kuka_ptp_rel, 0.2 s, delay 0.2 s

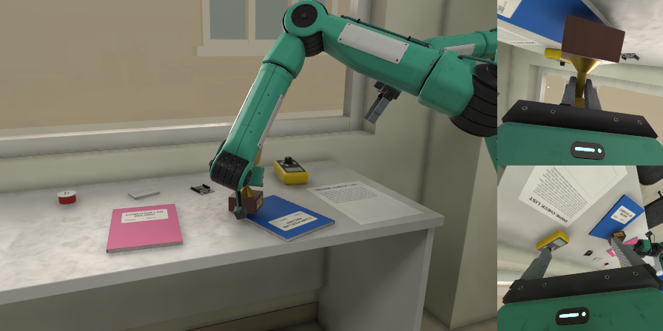R joints 106 2 -92 101 -91 59 -135, 465 225 998, 17 48 -86, -86 51 11, 110. L joints 118 35 128 100 99 97 20, 453 611 857, 81 -45 -38, 49 87 1, 15. Torso joints 537. Camera -514 945 1198, 90 -32 -29, -33 -94 0

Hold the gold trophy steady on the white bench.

R: PTP_REL {A1 -1.14, A2 -1.36, A3 0.16, A4 0.29, A5 -2.04, A6 -2.89, A7 -5.32}
L: PTP_REL {A1 -0.13, A2 -2.98, A3 1.13, A4 3.37, A5 -2.72, A6 0.54, A7 -3.94}
L: GRIP(0.3)
